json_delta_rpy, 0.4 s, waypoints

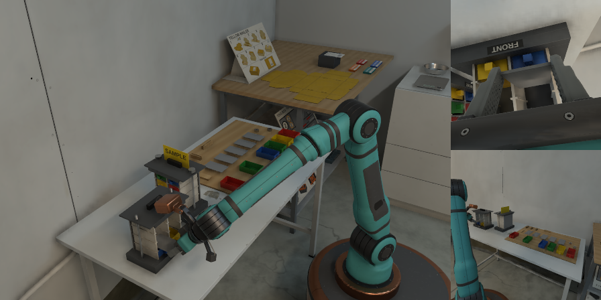R 738 372 84, 63 -24 -74, 36 93 0, 58. Base. Camera 350 1400 1045, 18 -86 -48, -98 -20 -2

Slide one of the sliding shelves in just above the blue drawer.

{"arm": {"position": {"x": 39.0, "y": -15.0, "z": -11.4}, "rotation": {"roll": -0.2, "pitch": -0.3, "yaw": 0.0}, "grip": 0.44}, "base": {"forward": -0.1, "left": 0.0, "turn_left": 0.0}}
